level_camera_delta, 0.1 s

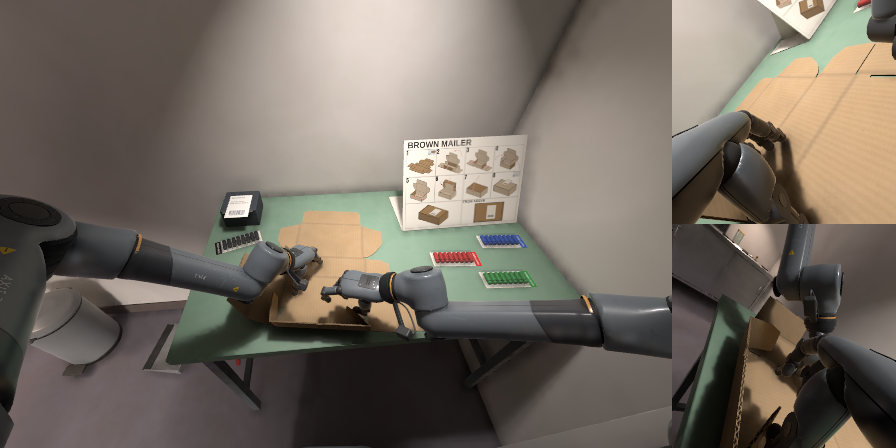R 15 586 316, -32 94 13, -88 -34 33, 36, tips 16 11 113, 27 82 114, 6 44 75, -13 40 67. L -85 638 435, 1 100 4, -46 4 -89, 96, tips 17 14 122, 29 -106 124, 6 -107 124, -18 -107 121. Base. Head -1 45. Camera 653, 0 70 71, 100 0 0

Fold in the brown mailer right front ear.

R481510480499490500499t500501500i500500500m500500500r500500500 L499511500498500500493t502494502i500500500m500497500r500500500 B500500500
